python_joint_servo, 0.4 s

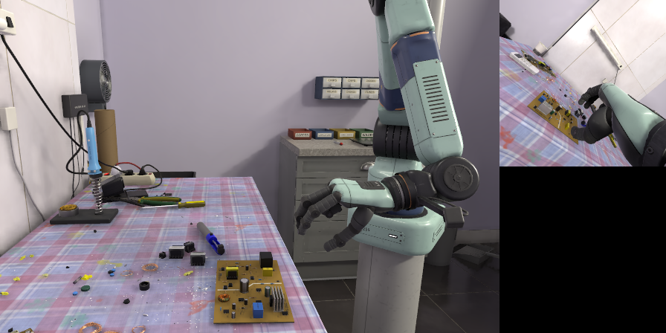R joints -6 34 26 129 80 -85 -32, 450 -3 104, 31 -54 -78, 60 -52 60, 47, tips 15 16 125, 24 77 126, 6 77 125, -10 40 66, -21 39 60. Camera 967 258 347, -76 -61 -22, -62 78 1
arm.servo_j([-0.098, 0.595, 0.454, 2.247, 1.395, -1.487, -0.561])
arm.gripper.move(0.047)
arm.move_thumb(0.015, 0.016, 0.125)
arm.move_index(0.024, 0.077, 0.126)
arm.move_middle(0.006, 0.077, 0.125)
arm.move_ring(-0.010, 0.040, 0.066)
arm.move_little(-0.021, 0.039, 0.060)

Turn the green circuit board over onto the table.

finish()
